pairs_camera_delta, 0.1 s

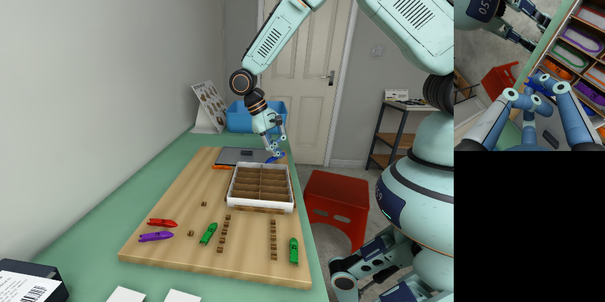R 177 0 697, 50 83 25, -84 41 35, 23, tips 0 27 106, 14 7 150, -14 6 150. Base. Camera 1181, -2 -92 -39

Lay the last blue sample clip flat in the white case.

position x=+0 y=+9 z=+4 rotation rx=+0.0 ry=-0.3 rz=-0.1 grip=-15 thumb thumb_x=+0 thumb_y=+0 thumb_z=-1 index index_x=-7 index_y=-1 index_z=-2 middle middle_x=+6 middle_y=-1 middle_z=-3 | base forward=+0 left=+0 turn_left=+0.0
